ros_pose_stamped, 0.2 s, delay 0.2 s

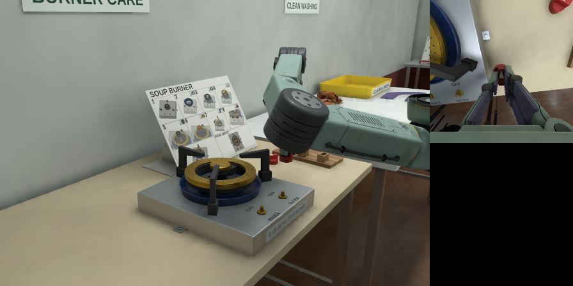R 591 -15 126, 1 -1 -100, -12 -99 0, 11. Base. Camera 102 916 479, 60 -74 -31, -78 -63 -1
pose: {position: {x: 0.5911, y: -0.0151, z: 0.1262}, orientation: {x: 0.998, y: -0.060, z: 0.007, w: 0.002}}
gripper: {position: 0.0110}
base: {forward: 0.0000, left: 0.0000, turn_left: 0.000}

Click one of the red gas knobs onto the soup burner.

pose: {position: {x: 0.5351, y: 0.0946, z: 0.1299}, orientation: {x: 1.000, y: -0.008, z: 0.002, w: 0.001}}
gripper: {position: 0.0000}
